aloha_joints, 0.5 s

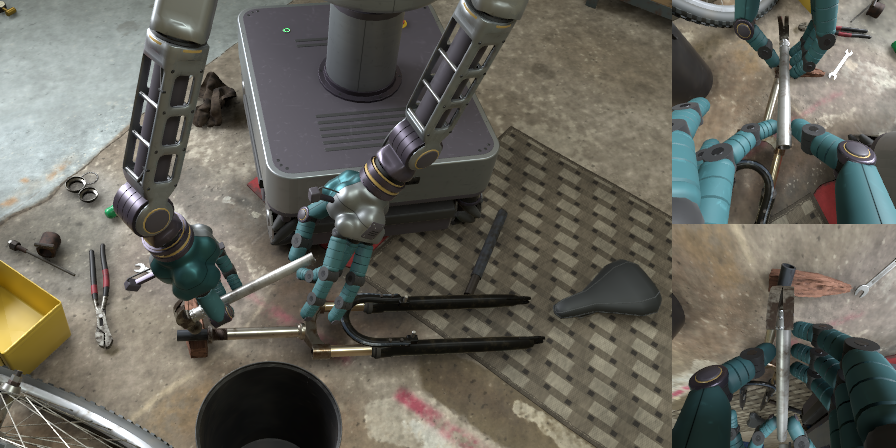R joints 33 111 -35 37 48 41 110, 518 -396 154, -7 32 -94, -98 -18 1, 22, tips 0 -27 232, 37 24 234, 0 23 235, -37 22 235. L joints -4 117 -7 66 113 23 -98, 493 -225 214, 8 -58 -81, -99 -16 3, 15, tips 0 23 231, 37 -124 232, 0 -20 234, -37 -124 232. Torso joints 16. Camera 1372 -420 1402, -62 18 -76, 20 98 7
[-0.068, 2.039, -0.116, 1.146, 1.977, 0.396, -1.703, 0.08, 0.000, 0.023, 0.231, 0.037, -0.124, 0.232, 0.000, -0.020, 0.234, -0.037, -0.124, 0.232, 0.579, 1.944, -0.602, 0.654, 0.832, 0.723, 1.921, 0.11, 0.000, -0.027, 0.232, 0.037, 0.024, 0.234, 0.000, 0.023, 0.235, -0.037, 0.022, 0.235, 0.016]

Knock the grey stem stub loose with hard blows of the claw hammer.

[-0.067, 2.039, -0.115, 1.145, 1.973, 0.396, -1.700, 0.00, 0.000, 0.017, 0.229, 0.037, -0.124, 0.232, 0.000, -0.007, 0.230, -0.037, -0.123, 0.232, 0.579, 1.944, -0.603, 0.654, 0.832, 0.724, 1.921, 0.01, 0.000, -0.016, 0.229, 0.037, 0.018, 0.233, 0.000, 0.016, 0.233, -0.037, 0.014, 0.233, 0.016]
